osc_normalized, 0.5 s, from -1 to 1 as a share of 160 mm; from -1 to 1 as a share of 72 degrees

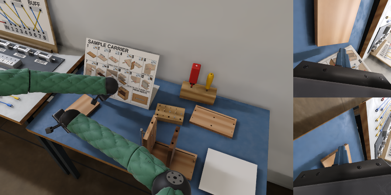R 745 315 46, 16 69 -71, 17 69 71, 0. L 974 262 48, 17 68 -71, 16 69 71, 0. Base. Camera 363 -307 931, 60 24 -76, 38 -93 0

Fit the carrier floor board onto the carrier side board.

[0.000, -0.001, 0.001, 0.000, 0.000, 0.000, 1.00, -0.005, 0.008, -0.007, 0.000, 0.000, 0.000, 1.00, 0.000, 0.000, 0.000]
